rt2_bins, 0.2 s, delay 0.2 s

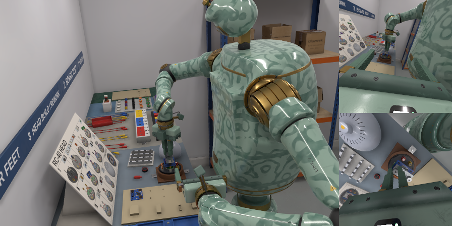R 301 -195 92, -1 -1 -100, -76 65 0, 14. L 243 144 208, 2 -100 -1, -100 -2 0, 110. Base. Camera 380 923 718, -8 -92 -37, -99 11 -7

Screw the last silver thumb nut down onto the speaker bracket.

0 128 128 129 128 128 39 231 128 128 128 128 128 128 0 128 128 128
